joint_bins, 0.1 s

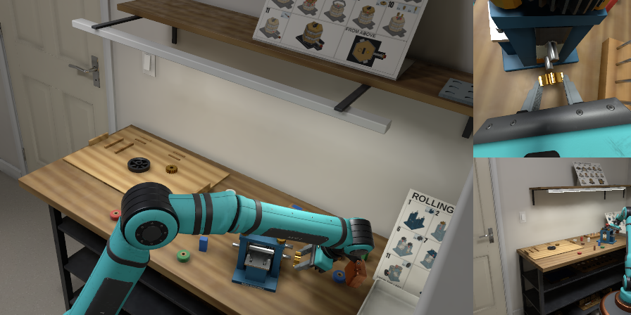R joints 37 19 89 28 97 18, 671 -327 62, -3 61 -79, 85 43 29, 40. Base. Camera -253 -735 1014, 68 51 -53, 64 -77 9

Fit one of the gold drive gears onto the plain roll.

128 127 130 128 127 128 69 128 128 128
